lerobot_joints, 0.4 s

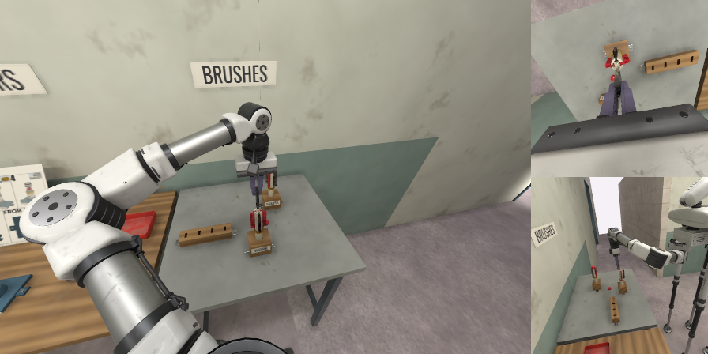R joints -45 107 73 107 69 101 114, 674 -90 272, 0 1 -100, 2 100 1, 8. Torso joints 622. Base. Camera 255 -20 630, 79 -19 -59, -23 -97 0
{"j1.pos": -45.2, "j2.pos": 106.8, "j3.pos": 72.9, "j4.pos": 107.4, "j5.pos": 68.6, "j6.pos": 100.8, "j7.pos": 114.1, "grip.pos": 7, "t1.pos": 622.2, "forward.pos": 0.0, "left.pos": 0.0, "turn_left.pos": 0.0}

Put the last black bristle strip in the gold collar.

{"j1.pos": -45.4, "j2.pos": 106.3, "j3.pos": 73.5, "j4.pos": 108.0, "j5.pos": 69.3, "j6.pos": 100.3, "j7.pos": 114.0, "grip.pos": 6, "t1.pos": 622.2, "forward.pos": 0.0, "left.pos": 0.0, "turn_left.pos": 0.0}
